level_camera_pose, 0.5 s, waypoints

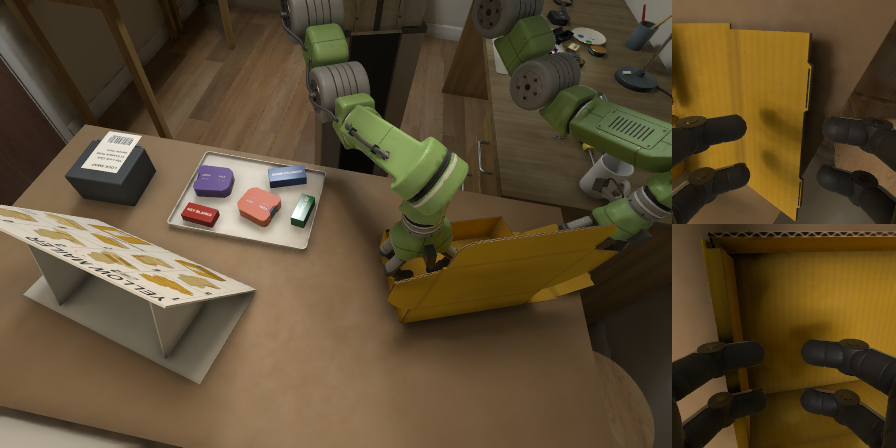R 179 568 304, 19 98 3, 97 -19 16, 22, tips 18 -19 131, 18 19 130, -18 19 130, -18 -20 131. L 515 607 364, -29 96 -4, 94 29 17, 46, tips 19 31 130, 18 -31 131, -18 -31 131, -18 31 131. Base. Camera 642, 5 82 56, 100 -6 0
R545642326519598503597481516022t500500500i500500500m500500500r500500500 L629652341471596496594529517046t500500500i500500500m500500500r500500500 B500500500

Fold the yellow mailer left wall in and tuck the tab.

R545644326520598504596480517025t499496504r500498501 L618655339472596495594528517046m500500499
